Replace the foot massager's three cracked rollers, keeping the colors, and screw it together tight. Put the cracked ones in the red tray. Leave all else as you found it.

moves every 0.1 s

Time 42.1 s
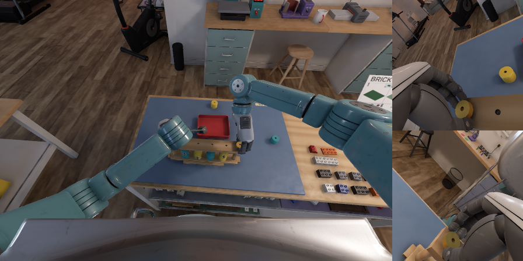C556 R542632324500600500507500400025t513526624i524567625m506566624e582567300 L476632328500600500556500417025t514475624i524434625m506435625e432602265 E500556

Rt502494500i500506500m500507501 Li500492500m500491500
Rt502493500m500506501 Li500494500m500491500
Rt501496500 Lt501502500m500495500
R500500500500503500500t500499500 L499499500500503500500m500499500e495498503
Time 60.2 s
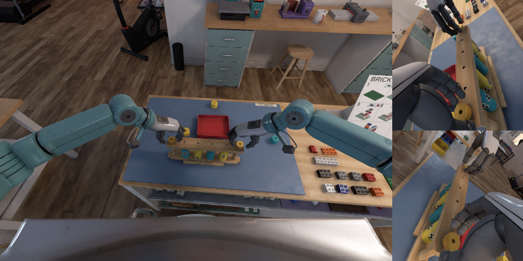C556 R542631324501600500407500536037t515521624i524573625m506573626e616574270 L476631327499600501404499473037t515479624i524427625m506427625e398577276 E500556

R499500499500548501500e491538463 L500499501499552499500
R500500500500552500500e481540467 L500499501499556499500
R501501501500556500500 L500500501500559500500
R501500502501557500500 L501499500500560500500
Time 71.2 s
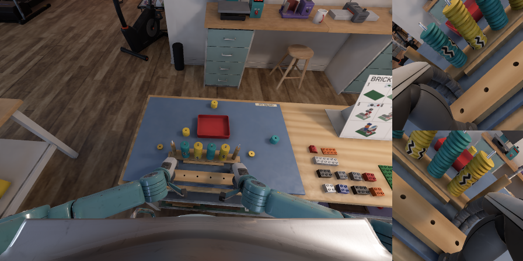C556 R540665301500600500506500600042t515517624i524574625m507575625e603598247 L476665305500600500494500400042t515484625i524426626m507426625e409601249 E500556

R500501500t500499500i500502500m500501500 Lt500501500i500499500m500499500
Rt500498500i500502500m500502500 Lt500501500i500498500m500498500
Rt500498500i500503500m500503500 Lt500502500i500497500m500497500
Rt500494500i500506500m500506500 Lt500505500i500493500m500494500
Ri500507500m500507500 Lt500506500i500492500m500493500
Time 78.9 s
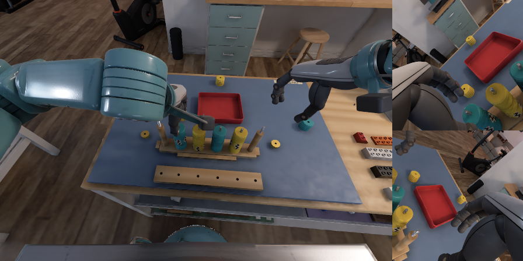C556 R552567312500600500455500589046t515516624i524578625m507578625e625552269 L489581310499600500494500400046t515484624i523422625m507423626e417547298 E500556

L500526500499499499500t500495500i500505501m500505500e495496499
L500516500t500494499i500502500m500502499e497498499
L500506500t500499500i500501500m500501500
L500501500t500497500i500506500m500505500
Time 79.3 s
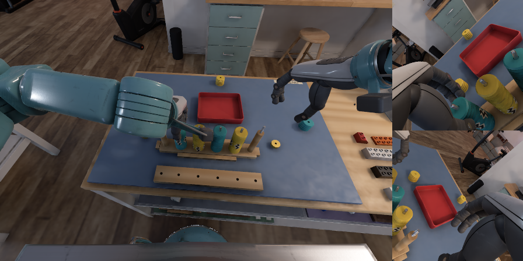C556 R552567312500600500455500589046t515516624i524578625m507578625e625552269 L489588310500600499495499400035t515477624i523427625m507428625e415546297 E500556

Lt500497500i500505500m500504500
Lt500499500i500505500m500499500
Lt500494499i500501499m499502499
Lt501486497i499504499m499505498
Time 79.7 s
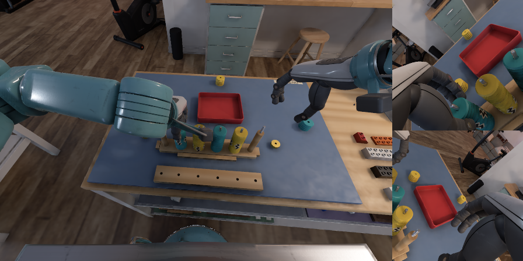C556 R552567312500600500455500589046t515516624i524578625m507578625e625552269 L489588310500600499494499400031t515477624i524432626m507430625e415546298 E500556

Lt501483496i499506498m499508498
L500494500t501488497i499505498m500506498e500493501
L500484500t501488497i500507498m500507498e500480503
R495496502500501500500 L500472500m500507498e500465503
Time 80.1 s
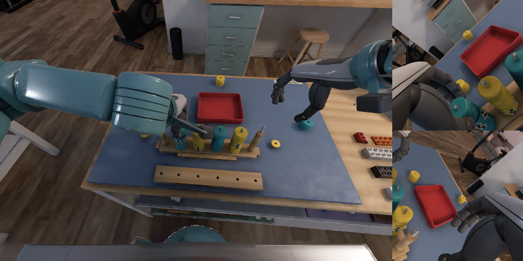C556 R552566312500600500455500589046t515516624i524578625m507578625e625552269 L489585310500600499495499400029t516475624i523431625m506431625e415542298 E500556

R486489506500503500500 L500463500t500487497e499456501
R470486510500507500500e469495542 L495462500500501500500e493453495
R451490513500512500500e456483555 L488469501500504500500e483465489
R437497512500515499500e447469557 L474478502500509500500t501486497m500508498
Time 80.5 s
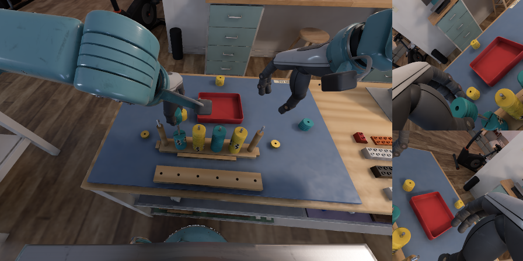C556 R540562316499600500464500593046t515516624i524578625m507578625e612549285 L487570310500600500492500400028t515475624i524432625m506431625e412525296 E500556

R430503508500516499500e441460551 L457485504500514500500
R429508502501516500500e434458541 L444491505500517500500t501485496e430515455
R430513496501516500500e429459532 L439497504500519500500t502483495i498508498m500509497
R433518491500516501500e427459521 L439501504500520500500t502481495m500510497
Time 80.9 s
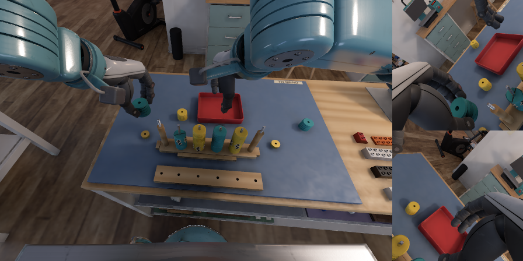C556 R514565317501600500484500599046t515516624i524578625m507578625e585532303 L469566311500600500472500404028t515475624i524432625m506431625e386529278 E500556

R438522486500515501500e428462511 L441502505500519500500t502482495
R451525485500511501500e438470502 L450503504500516501500
R470528489500507501500e460489500 L463504503500512501500
R486534495e478508501 L478502502500507501500
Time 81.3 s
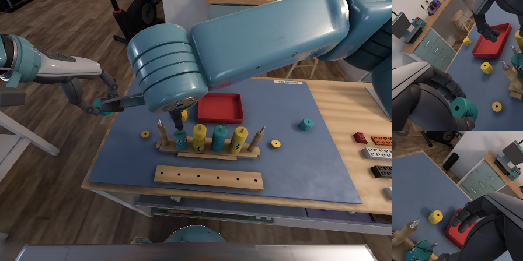C556 R490576311501600500505500600046t515516624i524578625m507578625e559520305 L445567313500600500448500415028t515474624i523432625m507431625e371533254 E500556

R496543498500501501500 L491501501
R499543500t500505500i500495500m500495500 L498500501500501500500
R500537500t500511500i500489500m500489500
R500525500t500503500i500499500m500499500
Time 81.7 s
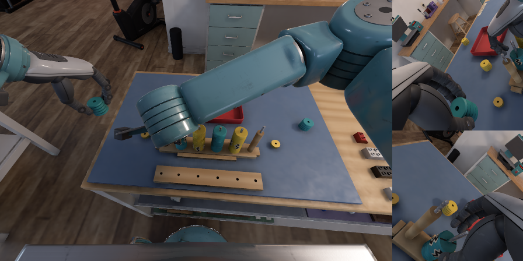C556 R489593310500600500506500600038t515520624i524573625m507574625e556529306 L442567313500600500445500416028t515474624i523432625m507431625e370533251 E500556

R500512499t501509499i499497500m500496499
R500504500500500500500t500498500i500497500m500497500
Ri500495500
Ri500495500m500496500
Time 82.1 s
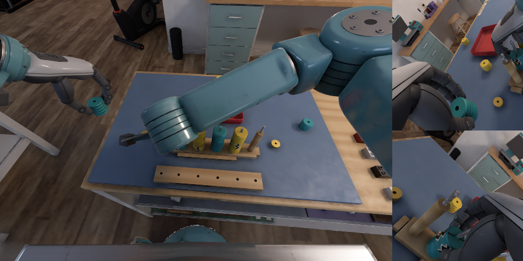C556 R489596310500600500506500600032t515522624i524570625m507569625e555532306 L442567313500600500445500416028t515474624i523432625m507431625e370533252 E500556

Rt501506499i500499499m500499499
Rt502515497i499497499m500497498
Rt502521495i499493498m499494497
Rt501518496i499491498m499493498
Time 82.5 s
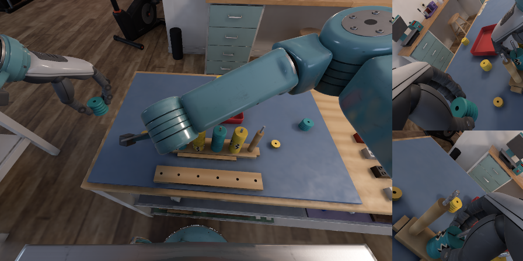C556 R489596310500600500505500600028t515525624i524569625m507568624e556532306 L442567313500600500445500416028t515474624i523432625m507431625e370533252 E500556

Ri499489498m499492498 L501500500
hold
hold
hold
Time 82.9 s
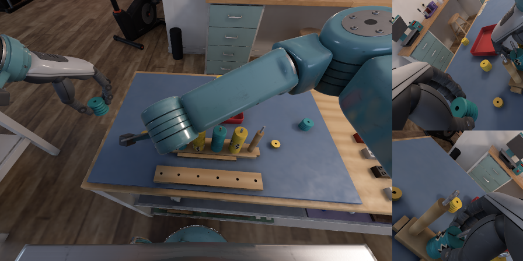C556 R489596310500600500506500600028t515525624i524568625m506567625e555532306 L442567313500600500445500416028t515474624i523432625m507431625e370533252 E500556

R500487500
R500472500e503483499
R500459500e505474498
R500453500e503472496
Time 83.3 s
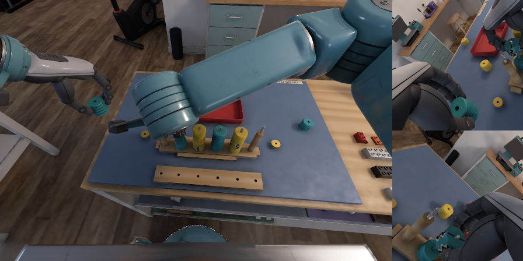C556 R489583310500600500505500600028t515525624i524568625m506567625e557525305 L442567313500600500445500416028t515474624i523432625m507431625e370533252 E500556

R501455501e505475496
R503464504
R511482515 L500501500
R521498528 L500500500
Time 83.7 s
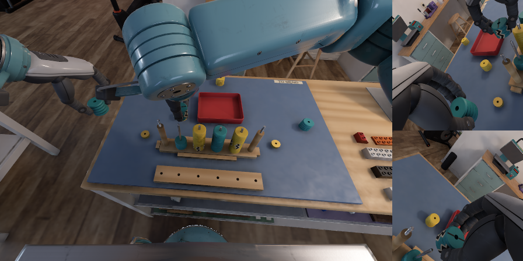C556 R492571315500600500506500600028t515525624i524568625m506567625e561517304 L442567313500600500445500416028t515474624i523432625m507431625e370533252 E500556

R530514540
R535524547e539516499 Lt501482495i499508499m499511496
R538530550e536519497
R538532550e534518495
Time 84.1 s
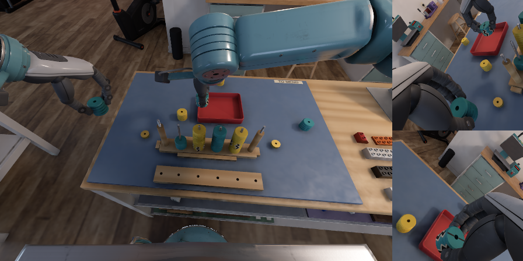C556 R506581335501600499506501600028t515525624i524568625m506567625e576524304 L442567313500600500445500416028t515474624i523432625m506431625e370533252 E500556

R536533548
R533533544
R526527535
R518519524
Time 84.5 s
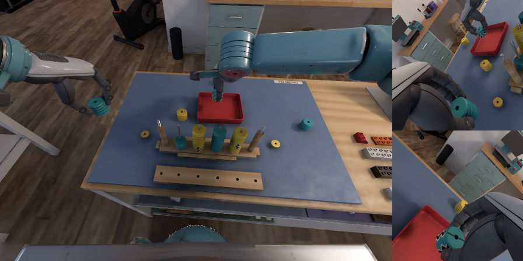C556 R518593351500600499505501600028t515525624i524568625m506567625e585532302 L442567313500600500445500416028t515474624i523432625m506431625e370533252 E500556

R509509512
R503503504
hold
hold
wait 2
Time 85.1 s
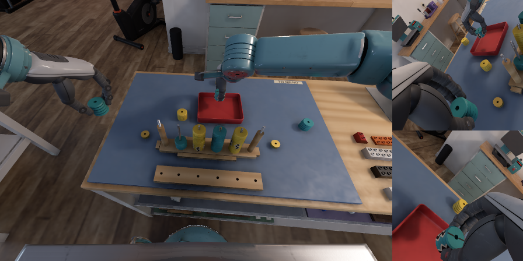C556 R520595354500600500506500600028t515525624i524568625m506567625e586534302 L442567313500600500445500416028t515474624i523432625m506431625e370533252 E500556

R499511500
R499523500
R500529500e497513501
R500526500t500513497i499492498m500495498e497510501
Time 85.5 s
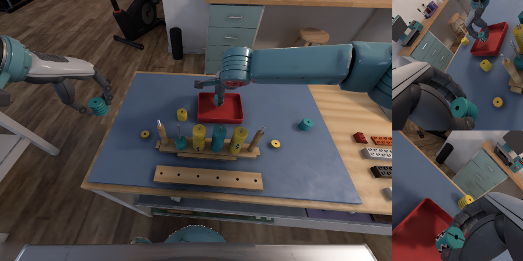C556 R520602354500600500505500600028t515525624i524568625m506567625e585538303 L442567313500600500445500416028t515474624i523432625m506431625e370533252 E500556

R500516500t500504499i500497499m500498499
R500507500t500499500i500501500m500501500
Rt501499500i500502500m500501500
Rt501499500i500502500m500502500
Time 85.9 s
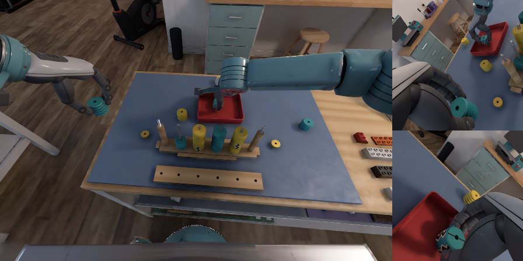C556 R520607354500600500506500600030t514523624i524569625m506568625e584539303 L442567313500600500445500416028t515474624i523432625m506431625e370533252 E500556

Rt500498500i500503500m500503500
Rt500494500i500506500m500506500
Rm500506500
hold
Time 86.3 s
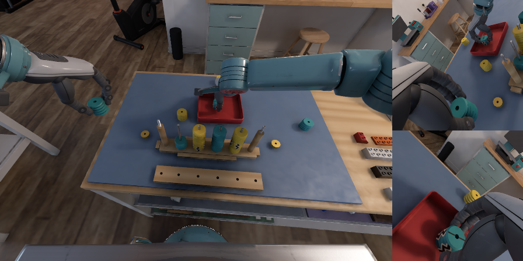C556 R520607354500600500506500600040t515519624i524575625m506574625e584539303 L442567313500600500445500416028t515474624i523432625m506431625e370533252 E500556

R500499500t500499500i500501500
R500491500t500498500i500502500m501503500
R501480500
R506476498
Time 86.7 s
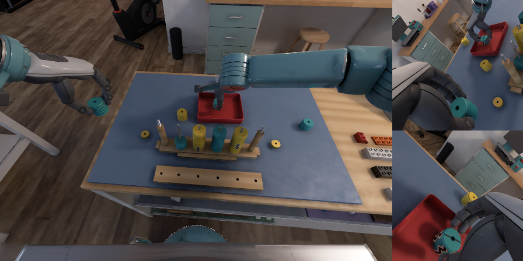C556 R520605354500600500505500600045t515517624i524577625m506576625e585537303 L442567313500600500445500416028t515474624i523432625m506431625e370533252 E500556

R514478496
R529483491
R545487486e542489479
R557492482e549491471
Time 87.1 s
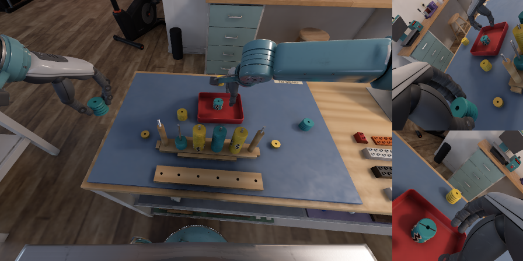C556 R532596350500600500506500600047t515516624i524578625m507578625e597533297 L442567313500600500445500416028t515474624i523432625m506431625e370533252 E500556

R561495480e551495464
R562499480e550499458
R563501480e546501453
R563502480e540503450
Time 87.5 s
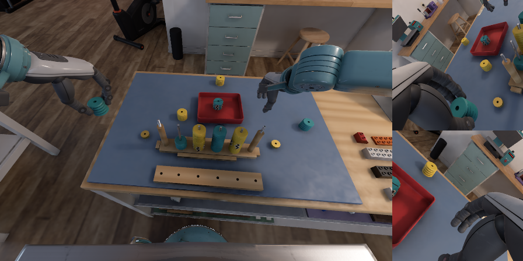C556 R558595343500600500505500600047t515516624i524578625m507578625e619532280 L442567313500600500445500416028t515474624i523432625m506431625e370533252 E500556

R563503480e536505446
R561504481e530505446
R557504482e523505449
R546503486
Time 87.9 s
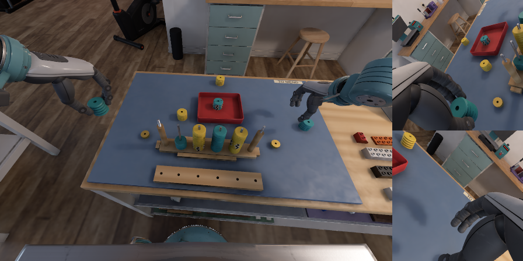C556 R584596335500600500505500600047t515516624i524578625m507578625e633534258 L442567313500600500445500416028t515474624i523432625m506431625e370533252 E500556

R533503490 Lt500482495
R518502495
hold
hold
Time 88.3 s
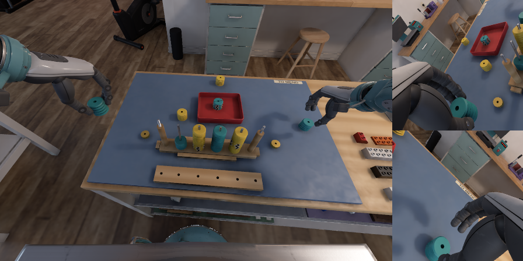C556 R593597333500600500505500600047t515516624i524578625m507578625e635535250 L442567313500600500445500416028t515474624i523432625m506431625e370533252 E500556

R500500500
R500501500
R500509500
R500519500t501502500i500498500m500499500
R500524501t501508500i500493500m500493500
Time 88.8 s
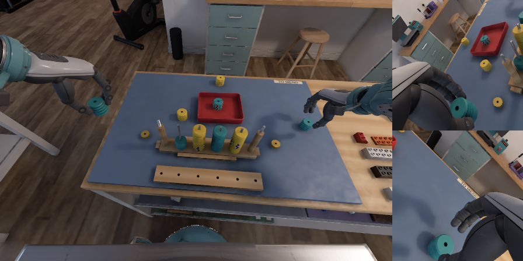C556 R593601333500600500506500600047t515516624i524578625m507578625e635536251 L442567313500600500445500416028t515474624i523432625m506431625e370533252 E500556

R500524501t500511500i500489500m500489500
R500517500t500505500i500498500m500499500
Rt500499500i500499500m500500501
R500502500t500499500i500499500m499500500
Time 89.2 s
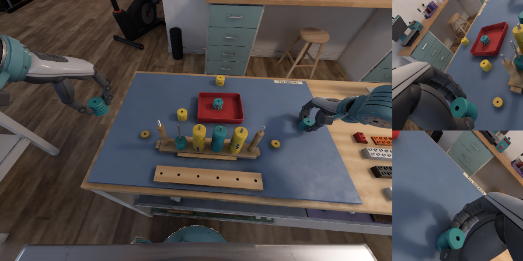C556 R593608333500600500506500600034t515523624i524572626m507573625e634537253 L442567313500600500445500416028t515474624i523432625m506431625e370533252 E500556

Rt501507499i499494499m499494499
Rt501515497i499490498m499491498
Rt500499500i500497500m500497500
R500499500t500504499
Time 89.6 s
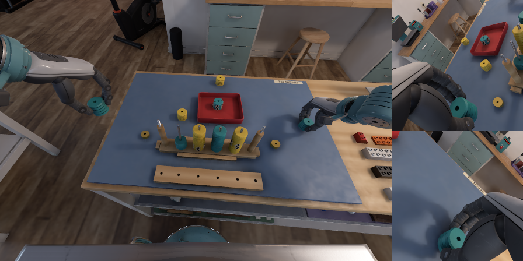C556 R593608333500600500506500600029t515524624i524568625m506569625e634537253 L442567313500600500445500416028t515474624i523432625m506431625e370533252 E500556

R498489500t501512497i499495499m500495498
R495477499t501521495i499492498m500492497
R479467496t501519495
R461462493t501519495i499490497m500491497
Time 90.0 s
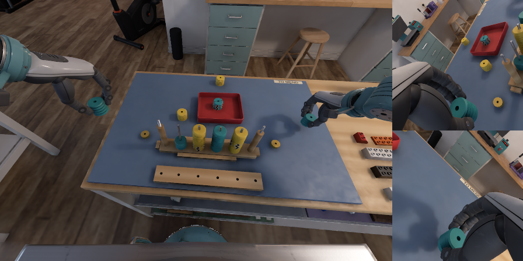C556 R592602332500600500506500600028t515525624i524567625m506569625e635536252 L442567313500600500445500416028t515474624i523432625m506431625e370533252 E500556

R446464490e491488527
R439468489e484483539
R435472488
R433475488
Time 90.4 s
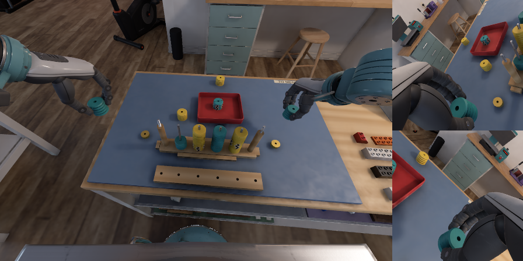C556 R565586327501600500506500600027t515525624i524567625m506569625e628530267 L442567313500600500445500416028t515474624i523432625m506431625e370533252 E500556

R432477487e459479555
R432478487e450478554
R431480488e444477550
R431482488e437478544
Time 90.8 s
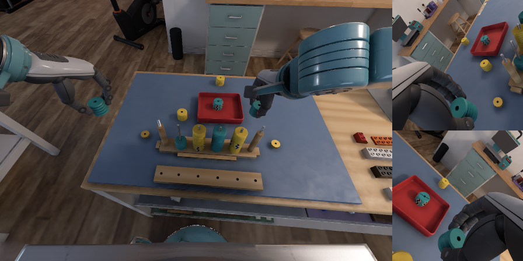C556 R536576321501600500506500600027t515525624i524567625m506569625e608521289 L442567313500600500445500416028t515474624i523432625m506431625e370533252 E500556

R430483487
R430483486
R431486487
R434488488e432487512
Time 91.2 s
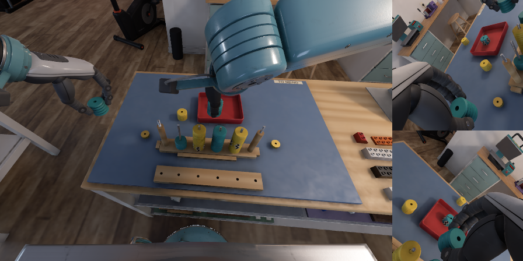C556 R507569315501600500506500600027t515525624i524567625m506569625e577514302 L442567313500600500445500416028t515474624i523432625m506431625e370533252 E500556

R446492490
R461497492
R479500496 Lt502482496i499508498
R493500499
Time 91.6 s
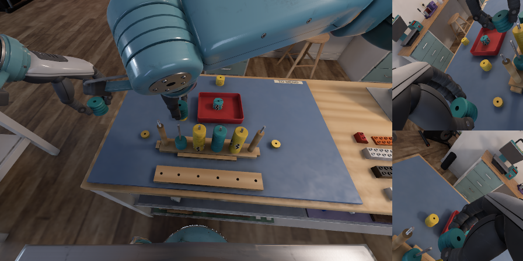C556 R490567311501600500506500600027t515525624i524567625m506569625e559511302 L442567313500600500445500416028t515474624i523432625m506431625e370533252 E500556

hold
hold
R497512498
R495523497
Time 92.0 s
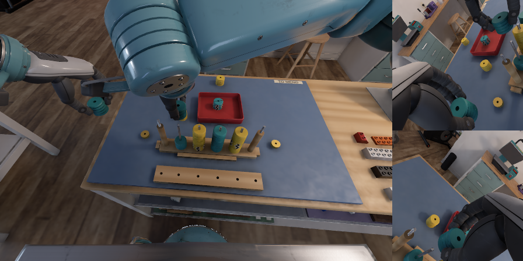C556 R489569311500600500506500600027t515525624i524567625m506569625e558512303 L442567313500600500445500416028t515475624i523432625m506431625e370533252 E500556

R496526497t503519495
R498526499
R500535500
R500543500e495521504
